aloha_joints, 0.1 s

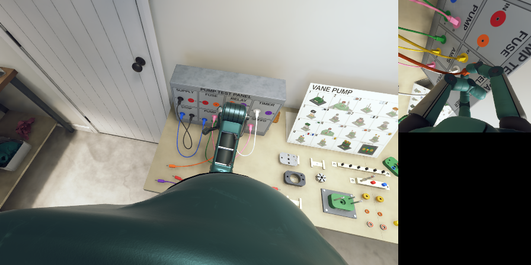R joints -5 12 112 1 -111 -2, 563 44 1069, 80 9 -60, 59 7 80, 20, tips 0 30 107, 11 6 148, -12 7 149. Torso joints 836. Base. Head 18 61. Camera 93 21 1713, 47 15 -87, 32 -95 0
[-0.081, 0.211, 1.962, 0.010, -1.938, -0.030, 0.14, 0.000, 0.030, 0.107, 0.011, 0.006, 0.148, -0.012, 0.007, 0.149, 0.836, 0.000, 0.000, 0.000, 0.321, 1.057]

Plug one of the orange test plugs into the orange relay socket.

[-0.082, 0.228, 1.942, 0.008, -1.944, -0.031, 0.04, 0.000, 0.030, 0.106, -0.006, -0.004, 0.137, 0.005, -0.003, 0.137, 0.836, 0.000, 0.000, 0.000, 0.319, 1.056]
